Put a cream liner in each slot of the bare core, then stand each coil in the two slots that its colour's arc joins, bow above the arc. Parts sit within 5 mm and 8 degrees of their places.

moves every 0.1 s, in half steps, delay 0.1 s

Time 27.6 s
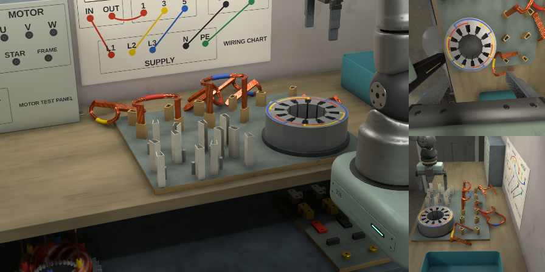C525 R565618640500600500468500595110e580522559

hold
R485500493
R462502481
R437504469
R420504461
R415504457
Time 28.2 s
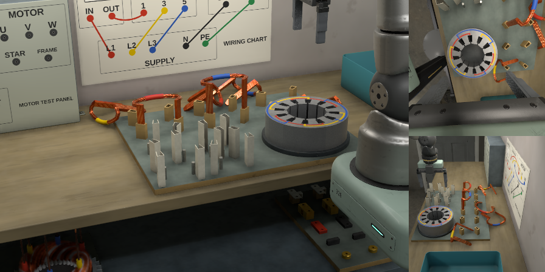C525 R555618635500600500468500595110e579522557

R413504457
R413504457
R411506456
R413506457
R413504457
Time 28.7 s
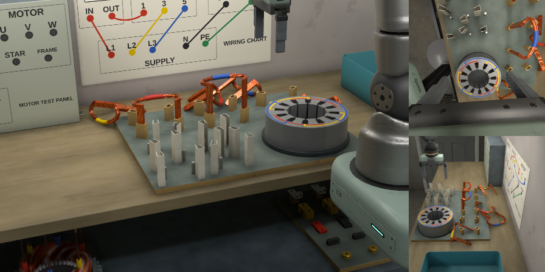C525 R531620623500600500468500595110e576522554

R413504457
R413504457
R422504462
R438504471
R462502481
